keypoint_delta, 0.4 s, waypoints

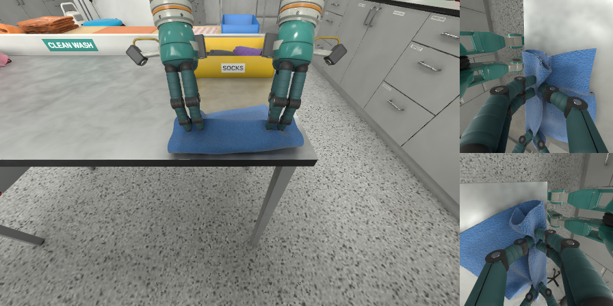R 87 185 249, -11 91 -41, 0 -41 -91, 0, tips 0 -12 147, 12 4 148, -12 6 147. L -68 186 252, 11 90 -42, 0 42 91, 2, tips 0 11 146, 12 -8 148, -12 -7 148. Base. Head 0 48. Camera 1037, 0 74 67, 100 0 0

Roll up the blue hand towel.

R500499496500501499500501499t500515494i500488494m500490495 L500498496501500498501504506t500486494i500512495m500512495 B500500500 E500500
